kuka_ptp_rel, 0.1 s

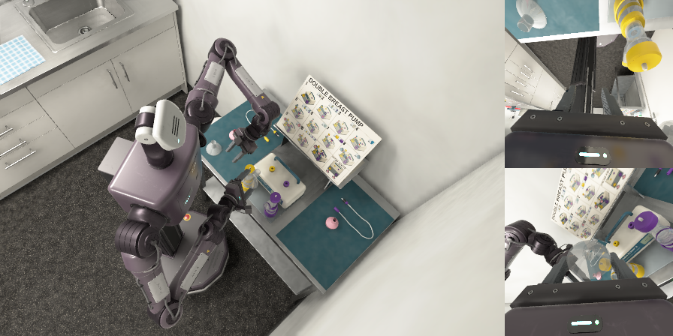R joints 24 33 -74 129 -10 -28 -83, 295 172 312, 27 91 -30, 39 -39 -83, 79. L joints 73 98 -95 129 -81 27 -14, 180 293 242, -42 -47 -77, 75 -67 0, 48. Torso joints 926. Base. Camera 396 -375 1553, -8 44 -90, 95 31 7

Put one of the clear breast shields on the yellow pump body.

R: PTP_REL {A1 -0.84, A2 -0.27, A3 -3.34, A4 0.16, A5 4.75, A6 -2.19, A7 -9.59}
R: GRIP(76.2)
L: PTP_REL {A1 -3.96, A2 0.79, A3 0.24, A4 -0.53, A5 0.74, A6 -3.41, A7 -5.74}
